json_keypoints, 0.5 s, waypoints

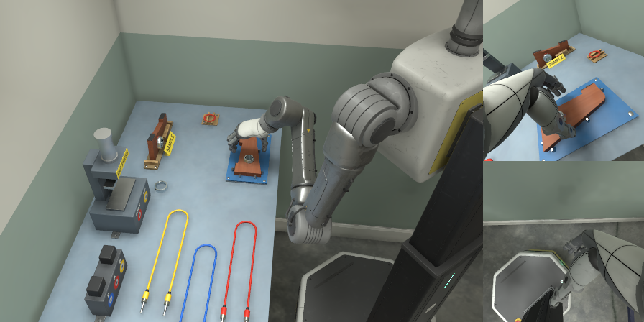R 82 -330 632, -5 72 -69, 26 -66 -70, 104, tips 9 -10 133, 25 112 135, 6 113 135, -11 113 131. L 494 230 886, 12 -10 -99, -67 -74 0, 80, tips 11 -3 134, 25 -99 136, 7 -99 136, -11 -99 132. Base. Camera -371 835 1904, 58 -38 -72, -55 -83 0
{"right": {"points": [87.5, -416.2, 715.3, 65.3, -289.0, 675.7, 97.8, -370.7, 588.6], "thumb": [8.8, -10.0, 133.1], "index": [24.8, 112.3, 134.9], "middle": [6.5, 112.7, 135.3], "ring": [-11.4, 113.1, 131.3]}, "left": {"points": [480.6, 242.7, 1004.5, 460.7, 193.3, 885.9, 528.1, 267.1, 886.0], "thumb": [10.7, -2.8, 134.2], "index": [25.2, -98.8, 135.5], "middle": [6.8, -98.9, 135.8], "ring": [-11.3, -99.3, 131.6]}, "base": [0.0, 0.0, 0.000]}

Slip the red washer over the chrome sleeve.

{"right": {"points": [87.4, -415.9, 715.7, 65.3, -288.8, 675.8, 97.9, -370.6, 588.9], "index": [24.9, 112.2, 134.9], "middle": [6.5, 112.7, 135.4], "ring": [-11.4, 113.0, 131.4]}, "left": {"points": [481.0, 243.4, 1006.4, 463.1, 196.4, 887.8, 526.3, 265.5, 887.8], "thumb": [9.7, 4.2, 134.2], "index": [20.0, -108.0, 135.6], "middle": [4.8, -60.7, 115.6], "ring": [-12.3, -71.3, 122.6]}, "base": [-0.2, 0.1, 0.000]}
